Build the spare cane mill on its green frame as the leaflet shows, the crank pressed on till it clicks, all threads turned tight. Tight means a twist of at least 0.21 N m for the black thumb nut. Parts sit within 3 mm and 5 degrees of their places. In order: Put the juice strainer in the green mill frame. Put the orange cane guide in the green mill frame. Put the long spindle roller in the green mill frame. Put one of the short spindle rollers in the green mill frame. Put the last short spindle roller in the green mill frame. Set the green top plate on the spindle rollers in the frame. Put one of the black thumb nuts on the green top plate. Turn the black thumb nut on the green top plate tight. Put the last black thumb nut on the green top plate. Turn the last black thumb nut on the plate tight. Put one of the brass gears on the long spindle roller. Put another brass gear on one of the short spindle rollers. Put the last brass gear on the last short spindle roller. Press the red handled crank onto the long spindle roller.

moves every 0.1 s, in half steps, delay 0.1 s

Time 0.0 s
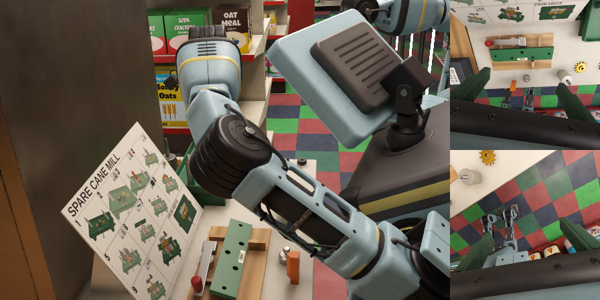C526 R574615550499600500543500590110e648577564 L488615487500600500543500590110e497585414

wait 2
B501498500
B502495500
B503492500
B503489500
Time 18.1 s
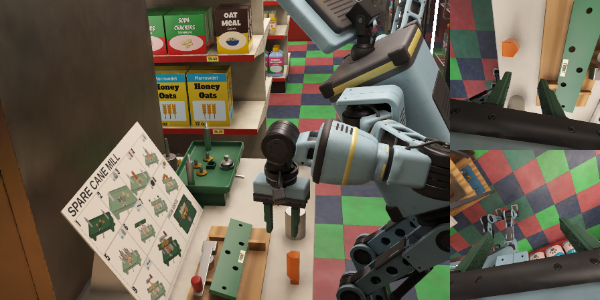C526 R588615696499600500541500591110e662577712 L521664474499600500406499534045e597623463

L512500460500490498500
L505500483498496500500
hold
hold
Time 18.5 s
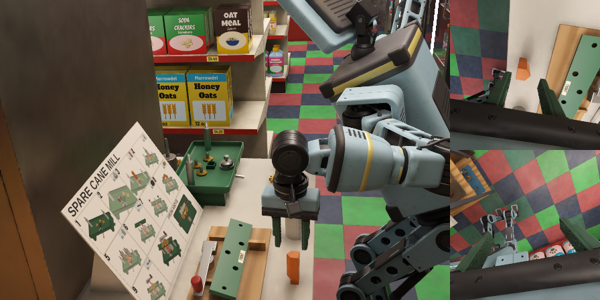C526 R588616696499600500541500591110e662577712 L524664464500600500403500526045e600622464

hold
L500518502500494500500
L503534504500490500500
L502542502e502514500
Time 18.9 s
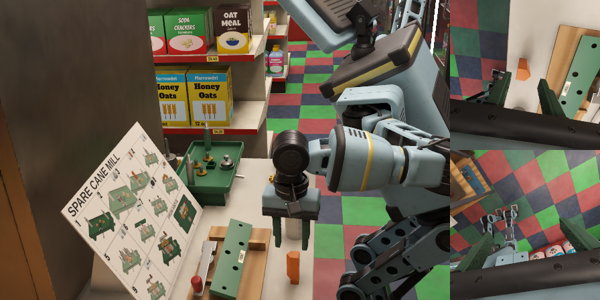C526 R588615696499600500541500591110e662577712 L524665464500600500403500524045e601622464

L500542500500498500500e504514499
L500538502e502510500
L500532500e502508500
L500518500
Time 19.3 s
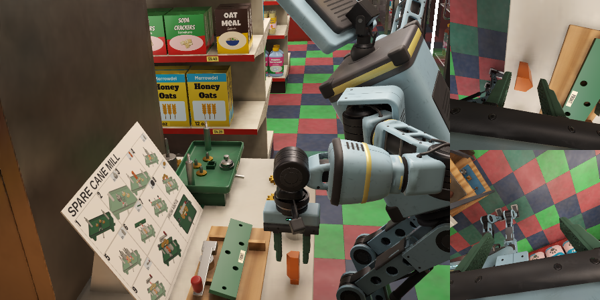C526 R588616696499600500541500591110e662577712 L525674465500600500402500521045e602625464

hold
hold
L500500500500500500460
L500500500500500500460
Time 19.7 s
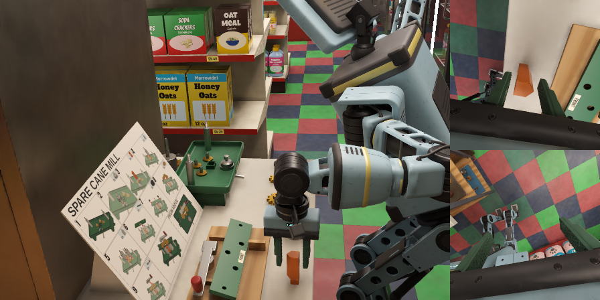C526 R588615696499600500541500591110e662577712 L525677465500600500402500521045e602625464

L500500500500500500461
hold
hold
hold
L498482502
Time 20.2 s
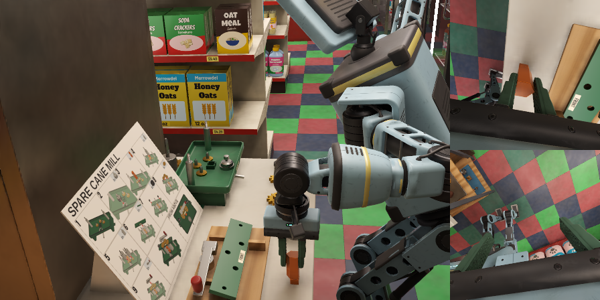C526 R588615696499600500541500591110e662577712 L525677465500600500402500521026e602625464

L496462511
L487456533
L479458558
L475466581500498500500e458498491
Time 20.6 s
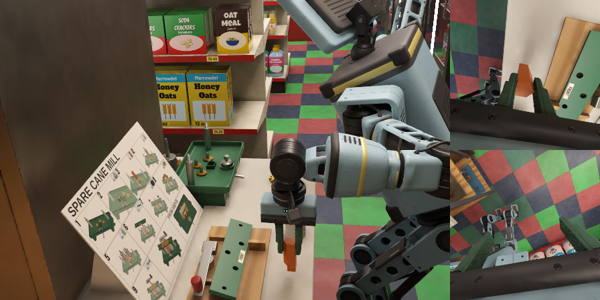C526 R588615696499600500541500591110e662577712 L522668472500600500402500521026e598622463

L477476595
L478482603
L481486605502498500500
L481488605
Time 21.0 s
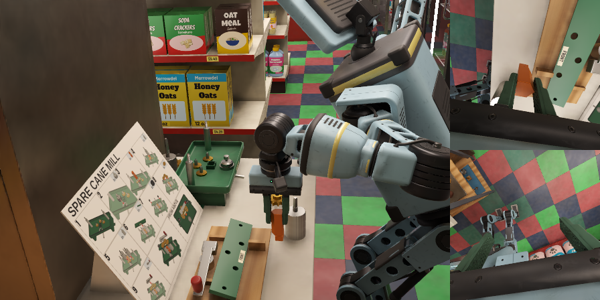C526 R588615696499600500541500591110e662577712 L518664490500600499402500520026e590622462

L481488605e416508496
L479488605
L476490603500498500500
L470490602
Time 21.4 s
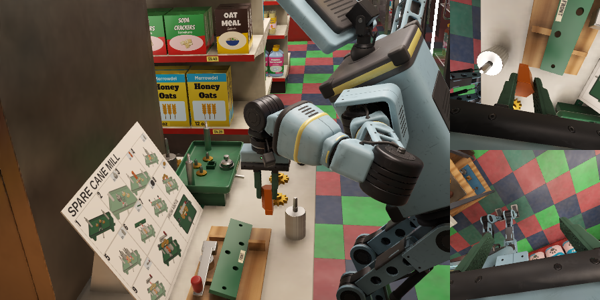C526 R588615696499600500541500591110e662577712 L514661513500600500402500519026e572623461

L464488599
L455488595502498500500
L446490592
L442488589
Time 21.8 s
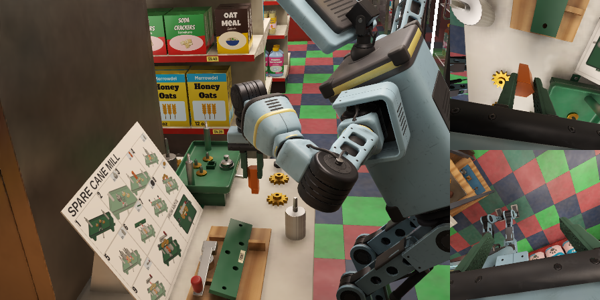C526 R588615696499600500541500591110e662577712 L506659534500600500402500518026e543629469

L437488587e390530581
L435488588500498502500e405510587
L437490585e422496582
L437492585e436484577
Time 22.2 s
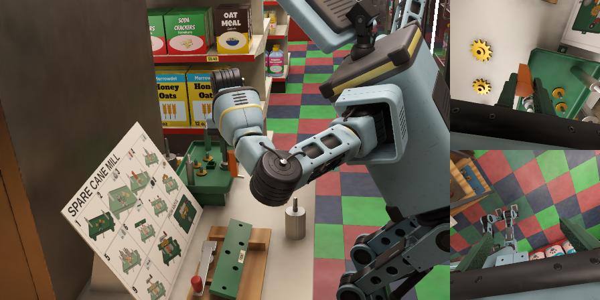C526 R588615696499600500541500591110e662577712 L492656554500600500401500517026e518635487

L437494585e446470576
L443504582500498500500e457462570
L450514579e467462560
L465518558e481470542
